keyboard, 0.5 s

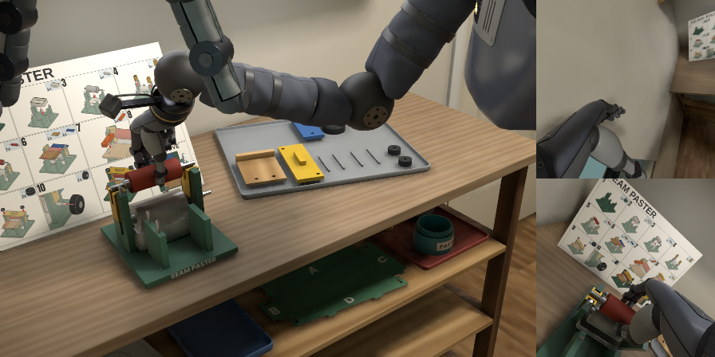R -210 486 912, -1 100 -1, -57 0 82, 30, tips 15 25 124, 23 70 125, 6 70 125, -10 43 56, -22 42 51. L -82 105 286, 0 100 0, 99 0 -12, 96, tips 15 12 123, 21 -106 124, 4 -106 125, -13 -107 122, -28 -104 102. Base. Camera 619, -2 48 88, 100 4 0

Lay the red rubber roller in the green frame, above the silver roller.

R> d1 f11 x15
